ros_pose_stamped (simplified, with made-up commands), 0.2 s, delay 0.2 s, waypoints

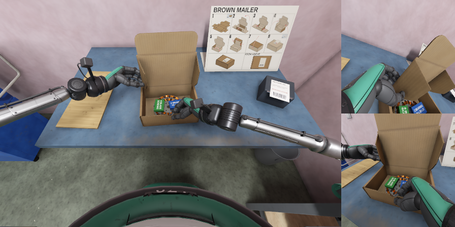R 391 -12 888, -6 64 -76, 100 9 -1, 0, tips 14 44 124, 17 56 125, 4 57 125, -13 57 121, -29 56 109. L 523 117 955, 5 -92 -39, -100 -6 2, 33, tips 14 -25 124, 21 -72 125, 4 -73 125, -13 -73 122, -27 -75 109. Base. Head 0 52. Camera 107 1 1334, 55 0 -83, 0 -100 0
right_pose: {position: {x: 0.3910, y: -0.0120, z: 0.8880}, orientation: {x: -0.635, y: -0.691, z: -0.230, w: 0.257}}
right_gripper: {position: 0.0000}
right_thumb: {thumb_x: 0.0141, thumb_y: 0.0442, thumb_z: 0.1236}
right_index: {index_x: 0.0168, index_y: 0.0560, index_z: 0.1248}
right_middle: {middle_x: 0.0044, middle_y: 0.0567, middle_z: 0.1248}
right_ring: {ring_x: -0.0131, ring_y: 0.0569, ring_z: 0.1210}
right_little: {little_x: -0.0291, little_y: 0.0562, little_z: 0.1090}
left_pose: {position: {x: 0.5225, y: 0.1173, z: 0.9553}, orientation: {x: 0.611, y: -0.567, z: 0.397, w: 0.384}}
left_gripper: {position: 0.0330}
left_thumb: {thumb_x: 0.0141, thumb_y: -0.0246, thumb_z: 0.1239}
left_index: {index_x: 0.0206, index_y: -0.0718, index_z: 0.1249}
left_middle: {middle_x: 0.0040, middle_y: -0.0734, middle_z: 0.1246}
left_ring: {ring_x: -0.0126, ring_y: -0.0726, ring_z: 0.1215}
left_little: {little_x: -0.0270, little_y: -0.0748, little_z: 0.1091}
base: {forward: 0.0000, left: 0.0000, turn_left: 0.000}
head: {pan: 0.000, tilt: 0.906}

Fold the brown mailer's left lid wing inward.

right_pose: {position: {x: 0.3908, y: -0.0127, z: 0.8883}, orientation: {x: -0.635, y: -0.687, z: -0.235, w: 0.261}}
right_gripper: {position: 0.0010}
right_thumb: {thumb_x: 0.0191, thumb_y: 0.0748, thumb_z: 0.1069}
right_index: {index_x: 0.0194, index_y: 0.0387, index_z: 0.1175}
right_middle: {middle_x: 0.0041, middle_y: 0.0492, middle_z: 0.1215}
right_ring: {ring_x: -0.0121, ring_y: 0.0536, ring_z: 0.1203}
right_little: {little_x: -0.0282, little_y: 0.0535, little_z: 0.1081}
left_pose: {position: {x: 0.5339, y: 0.0932, z: 0.9632}, orientation: {x: 0.612, y: -0.568, z: 0.397, w: 0.381}}
left_gripper: {position: 0.0000}
left_thumb: {thumb_x: 0.0187, thumb_y: -0.0569, thumb_z: 0.1123}
left_index: {index_x: 0.0206, index_y: -0.0508, index_z: 0.1191}
left_middle: {middle_x: 0.0040, middle_y: -0.0615, middle_z: 0.1218}
left_ring: {ring_x: -0.0126, ring_y: -0.0686, ring_z: 0.1215}
left_little: {little_x: -0.0280, little_y: -0.0698, little_z: 0.1090}
base: {forward: 0.0004, left: 0.0003, turn_left: 0.000}
